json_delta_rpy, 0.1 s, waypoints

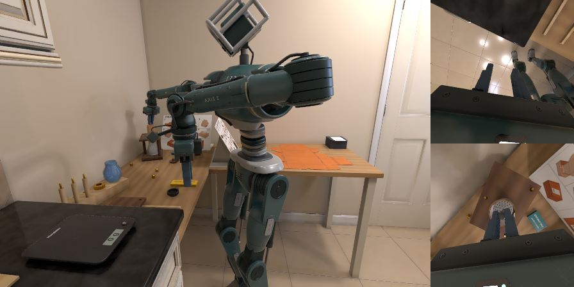R 339 -798 258, 14 -24 -96, -88 -48 -1, 11. L 371 272 271, -1 0 -100, -35 -94 0, 37. Base. Camera 515 830 536, -37 -89 -28, -92 39 -3

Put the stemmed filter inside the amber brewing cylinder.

{"right": {"position": {"x": 0.0, "y": 0.0, "z": -6.0}, "grip": 0.00}, "left": {"position": {"x": 0.3, "y": 0.5, "z": -0.2}, "rotation": {"roll": -0.2, "pitch": -0.1, "yaw": 0.4}}, "base": {"forward": 0.1, "left": 0.0, "turn_left": 0.0}}
